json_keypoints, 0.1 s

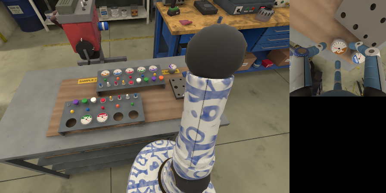R 404 -178 955, -1 2 -100, 13 -99 -2, 66, tips 0 -41 146, 35 20 147, -35 21 146. Base. Camera 14 140 1542, 60 -9 -80, -14 -99 0
{"arm": {"points": [405.2, -180.1, 1075.0, 398.5, -135.5, 955.8, 410.0, -220.6, 954.3], "thumb": [0.0, -41.1, 146.4], "index": [35.5, 20.4, 146.5], "middle": [-35.3, 20.6, 146.4]}, "base": [0.0, 0.0, 0.000]}

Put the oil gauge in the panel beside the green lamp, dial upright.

{"arm": {"points": [404.4, -186.0, 1061.6, 398.2, -141.9, 942.1, 408.8, -227.6, 941.1], "thumb": [0.0, -40.5, 146.5], "index": [35.3, 20.3, 146.4], "middle": [-35.5, 20.9, 146.2]}}
